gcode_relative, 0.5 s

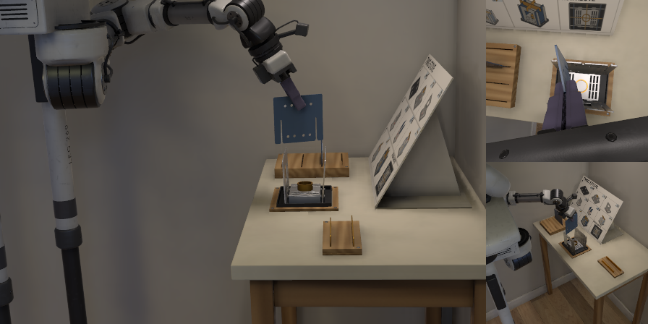R 621 258 209, 44 20 -88, 40 -91 0, 2. Base. Camera 893 -1410 495, -23 95 -24, 97 22 -5

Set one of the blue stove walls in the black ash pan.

G91 G1 X16.0 Y-53.2 Z-12.0 A0.5 B0.2 C-14.8 S0.0
